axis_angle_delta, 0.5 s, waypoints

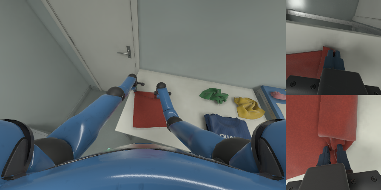R 606 -157 824, 17 -4 -98, 98 -7 17, 19. L 685 82 833, 14 -3 -99, 96 -25 14, 4. Base. Head 0 57. Camera 100 0 1652, 54 0 -84, 0 -100 0

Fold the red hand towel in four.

right position: 0.0 0.0 0.0; rotation: -0.22 0.97 0.08 0.1; gripper: 1.3
left position: 0.0 0.0 0.0; rotation: 0.23 0.97 0.04 0.2; gripper: 0.2
head: 0.2 0.0
